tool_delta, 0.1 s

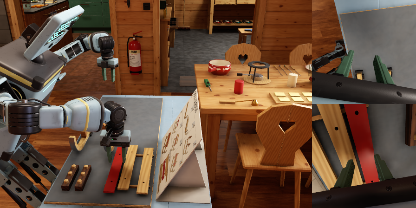R -164 712 1018, -1 100 0, -100 -1 5, 44. L -276 609 1657, 0 100 -1, 92 0 -39, 44. Base. Camera 777, -1 42 91, 100 1 0

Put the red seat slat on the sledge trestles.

R500500505500500501500 L500500500 B500500500
